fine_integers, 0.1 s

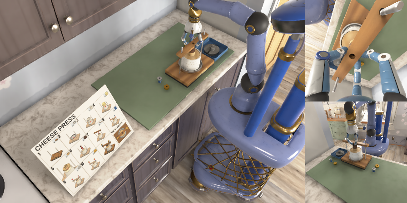R 444 5 210, -2 1 -100, 100 0 -2, 31, tips 0 -31 147, 14 13 143, -14 14 142. Base. Camera -229 1039 1231, 43 -45 -78, -74 -68 -1
44439,520,20968,-22070,-22114,152,3078,0,-3114,14680,1352,1344,14267,-1448,1375,14226,0,0,0

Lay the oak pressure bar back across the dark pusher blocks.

44441,527,21147,-22069,-22101,177,1578,0,-1719,14229,1097,607,14041,-1292,657,14152,6,8,0
